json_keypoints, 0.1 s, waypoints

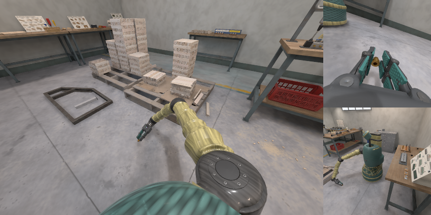R 715 -302 103, -22 94 -26, 97 23 0, 22. Base. Camera 114 -57 1007, 57 -51 -64, -66 -75 0
{"arm": {"points": [741.6, -415.0, 133.6, 694.5, -307.0, 102.5, 735.7, -297.3, 102.5]}, "base": [0.0, 0.0, 0.000]}

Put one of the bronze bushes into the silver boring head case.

{"arm": {"points": [741.5, -414.7, 134.5, 705.4, -304.4, 102.5, 724.9, -299.8, 102.4]}, "base": [0.5, 0.0, 0.000]}
